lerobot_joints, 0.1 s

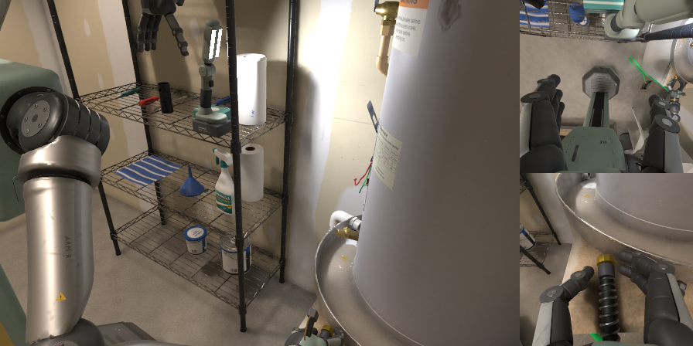R joints -43 31 42 82 -34 16 110, 319 -654 625, 86 -5 -51, 3 -99 14, 36, tips 0 -28 145, 23 26 147, 0 26 147, -23 102 130. L joints 157 -15 -134 65 -76 83 -119, 483 -46 1213, 0 0 -100, 0 -100 0, 126, tips 0 76 145, 23 -74 147, 0 -74 147, -23 -74 147. Torso joints 624. Camera -194 -815 1355, 73 49 -48, 55 -83 0
{"right_j1.pos": -43.0, "right_j2.pos": 31.3, "right_j3.pos": 41.8, "right_j4.pos": 81.5, "right_j5.pos": -33.7, "right_j6.pos": 16.3, "right_j7.pos": 109.7, "right_grip.pos": 28, "right_thumb_x.pos": 0.0, "right_thumb_y.pos": -27.7, "right_thumb_z.pos": 144.9, "right_index_x.pos": 23.0, "right_index_y.pos": 25.8, "right_index_z.pos": 146.6, "right_middle_x.pos": 0.0, "right_middle_y.pos": 25.8, "right_middle_z.pos": 146.6, "right_ring_x.pos": -23.0, "right_ring_y.pos": 101.6, "right_ring_z.pos": 130.1, "left_j1.pos": 156.6, "left_j2.pos": -14.8, "left_j3.pos": -133.9, "left_j4.pos": 65.2, "left_j5.pos": -76.1, "left_j6.pos": 82.7, "left_j7.pos": -118.5, "left_grip.pos": 100, "left_thumb_x.pos": 0.0, "left_thumb_y.pos": 75.7, "left_thumb_z.pos": 144.9, "left_index_x.pos": 23.0, "left_index_y.pos": -74.1, "left_index_z.pos": 146.5, "left_middle_x.pos": 0.0, "left_middle_y.pos": -74.1, "left_middle_z.pos": 146.5, "left_ring_x.pos": -23.0, "left_ring_y.pos": -74.1, "left_ring_z.pos": 146.5, "t1.pos": 624.3}

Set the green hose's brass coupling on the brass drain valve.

{"right_j1.pos": -42.8, "right_j2.pos": 31.5, "right_j3.pos": 41.6, "right_j4.pos": 81.1, "right_j5.pos": -33.8, "right_j6.pos": 16.4, "right_j7.pos": 109.6, "right_grip.pos": 22, "right_thumb_x.pos": 0.0, "right_thumb_y.pos": -22.7, "right_thumb_z.pos": 144.9, "right_index_x.pos": 23.0, "right_index_y.pos": 20.8, "right_index_z.pos": 146.6, "right_middle_x.pos": 0.0, "right_middle_y.pos": 20.8, "right_middle_z.pos": 146.6, "right_ring_x.pos": -23.0, "right_ring_y.pos": 102.9, "right_ring_z.pos": 129.1, "left_j1.pos": 156.6, "left_j2.pos": -14.8, "left_j3.pos": -133.9, "left_j4.pos": 65.1, "left_j5.pos": -76.1, "left_j6.pos": 82.7, "left_j7.pos": -118.5, "left_grip.pos": 100, "left_thumb_x.pos": 0.0, "left_thumb_y.pos": 75.7, "left_thumb_z.pos": 144.9, "left_index_x.pos": 23.0, "left_index_y.pos": -74.1, "left_index_z.pos": 146.5, "left_middle_x.pos": 0.0, "left_middle_y.pos": -74.1, "left_middle_z.pos": 146.5, "left_ring_x.pos": -23.0, "left_ring_y.pos": -74.1, "left_ring_z.pos": 146.5, "t1.pos": 624.2}
